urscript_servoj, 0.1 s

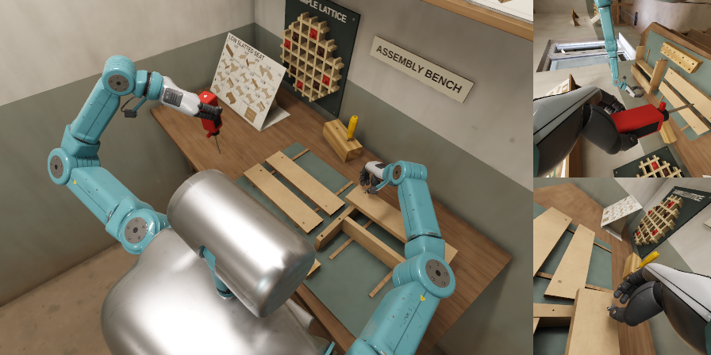R joints 87 10 -71 48 84 -57 -18, 666 -31 147, 3 5 -100, 64 76 6, 17, tips 15 31 124, 24 63 126, 6 62 125. L joints 124 94 -65 117 123 -76 -69, 379 366 450, 78 5 -62, -6 100 0, 36, tips 16 -21 124, 23 -72 126, 7 -71 125. Torso joints 312. Base. Camera -44 -172 959, 50 40 -77, 63 -78 0
servoj([1.5194, 0.1821, -1.2472, 0.8346, 1.4620, -0.9934, -0.3128]) # right
rq_move(210) # right
set_thumb([0.015, 0.031, 0.124]) # right
set_index([0.024, 0.063, 0.126]) # right
set_middle([0.006, 0.062, 0.125]) # right
servoj([2.1638, 1.6394, -1.1355, 2.0354, 2.1488, -1.3231, -1.2043]) # left
rq_move(160) # left
set_thumb([0.016, -0.021, 0.124]) # left
set_index([0.023, -0.072, 0.126]) # left
set_middle([0.007, -0.071, 0.125]) # left
set_torso([0.312])
set_base([0.000, 0.000, 0.0000])

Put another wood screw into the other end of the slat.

servoj([1.5635, 0.1945, -1.2836, 0.8487, 1.5050, -1.0036, -0.2955]) # right
set_middle([0.006, 0.063, 0.125]) # right
servoj([2.1323, 1.5384, -1.1494, 2.0740, 2.0804, -1.2475, -1.1074]) # left
rq_move(201) # left
set_thumb([0.020, -0.057, 0.111]) # left
set_index([0.021, -0.052, 0.120]) # left
set_middle([0.006, -0.053, 0.118]) # left
